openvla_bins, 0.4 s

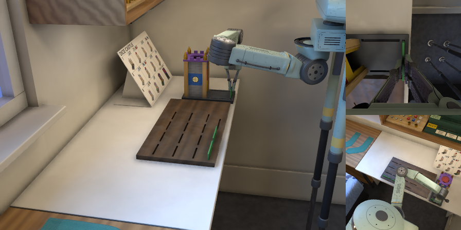R 286 -138 1916, 1 92 38, 97 8 -21, 4. Base. Camera 770, -3 -90 -43

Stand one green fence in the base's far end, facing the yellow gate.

128 136 132 137 128 127 0 128 128 128
